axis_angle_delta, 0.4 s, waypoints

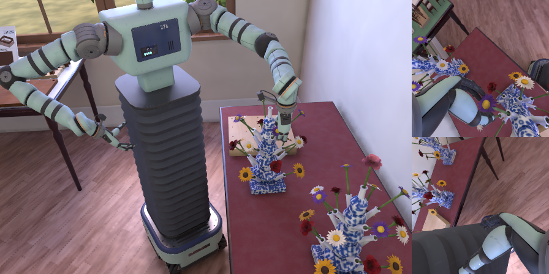R 123 -203 1001, -33 92 -22, 54 -1 -84, 81, tips 13 -10 103, 18 89 104, 3 90 105. L 527 229 1084, -57 30 -77, -72 28 64, 35, tips 13 -14 105, 20 -63 105, 5 -62 105. Base. Camera 1235 -427 1781, -71 37 -60, 50 87 -6

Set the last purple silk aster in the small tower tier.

right thumb: 0.0 0.0 0.0
left position: -0.7 0.4 -1.0; rotation: -0.83 0.51 0.21 0.3; gripper: 2.0; thumb: 0.1 -1.4 -0.2; index: -0.1 0.7 -0.1; middle: 0.0 0.7 -0.2
base: 0.0 0.0 0.0
